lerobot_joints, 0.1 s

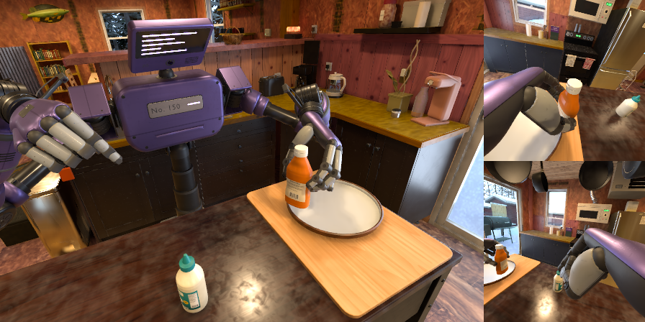R joints 53 51 -4 131 -109 80 -126, 672 -306 1321, 32 60 -74, 91 4 42, 0, tips 37 77 140, 30 84 218, 11 76 130, -17 70 116, -39 68 105. L joints 59 44 -33 118 57 -76 81, 801 201 1156, 15 -69 -70, -98 -22 0, 72, tips 26 -33 217, 37 -131 220, 7 -130 220, -22 -126 213, -48 -156 191. Torso joints 428. Camera 1319 -278 1595, -78 41 -48, 48 87 -5
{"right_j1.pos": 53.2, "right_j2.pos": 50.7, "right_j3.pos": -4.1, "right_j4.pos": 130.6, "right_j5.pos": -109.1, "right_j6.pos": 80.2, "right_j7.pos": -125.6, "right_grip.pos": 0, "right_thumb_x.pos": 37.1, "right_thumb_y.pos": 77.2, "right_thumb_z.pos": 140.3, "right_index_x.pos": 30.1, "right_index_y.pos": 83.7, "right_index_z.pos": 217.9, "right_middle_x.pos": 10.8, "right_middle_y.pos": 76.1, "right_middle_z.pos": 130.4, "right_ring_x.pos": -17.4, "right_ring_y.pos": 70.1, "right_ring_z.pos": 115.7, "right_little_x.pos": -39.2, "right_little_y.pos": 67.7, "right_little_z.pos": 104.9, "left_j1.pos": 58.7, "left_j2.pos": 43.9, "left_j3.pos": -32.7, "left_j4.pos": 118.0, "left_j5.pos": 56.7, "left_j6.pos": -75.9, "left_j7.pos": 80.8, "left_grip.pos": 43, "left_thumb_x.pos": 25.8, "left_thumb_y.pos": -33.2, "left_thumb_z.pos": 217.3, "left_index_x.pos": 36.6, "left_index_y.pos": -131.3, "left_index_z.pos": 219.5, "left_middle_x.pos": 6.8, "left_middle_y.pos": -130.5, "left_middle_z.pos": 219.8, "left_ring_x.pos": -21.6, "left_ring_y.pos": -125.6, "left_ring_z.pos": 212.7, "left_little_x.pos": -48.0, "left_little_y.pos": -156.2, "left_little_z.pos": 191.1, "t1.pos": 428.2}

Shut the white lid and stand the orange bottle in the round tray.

{"right_j1.pos": 53.3, "right_j2.pos": 50.8, "right_j3.pos": -4.2, "right_j4.pos": 130.7, "right_j5.pos": -109.1, "right_j6.pos": 80.3, "right_j7.pos": -125.5, "right_grip.pos": 0, "right_thumb_x.pos": 37.1, "right_thumb_y.pos": 77.3, "right_thumb_z.pos": 140.1, "right_index_x.pos": 29.9, "right_index_y.pos": 83.7, "right_index_z.pos": 218.2, "right_middle_x.pos": 10.4, "right_middle_y.pos": 76.0, "right_middle_z.pos": 130.9, "right_ring_x.pos": -17.4, "right_ring_y.pos": 70.1, "right_ring_z.pos": 116.1, "right_little_x.pos": -39.2, "right_little_y.pos": 67.7, "right_little_z.pos": 104.8, "left_j1.pos": 57.2, "left_j2.pos": 48.0, "left_j3.pos": -29.9, "left_j4.pos": 116.2, "left_j5.pos": 60.7, "left_j6.pos": -74.0, "left_j7.pos": 76.6, "left_grip.pos": 34, "left_thumb_x.pos": 27.5, "left_thumb_y.pos": -52.1, "left_thumb_z.pos": 213.9, "left_index_x.pos": 36.5, "left_index_y.pos": -121.6, "left_index_z.pos": 218.2, "left_middle_x.pos": 7.3, "left_middle_y.pos": -121.7, "left_middle_z.pos": 217.5, "left_ring_x.pos": -21.7, "left_ring_y.pos": -125.6, "left_ring_z.pos": 212.7, "left_little_x.pos": -48.0, "left_little_y.pos": -156.3, "left_little_z.pos": 191.1, "t1.pos": 428.3}
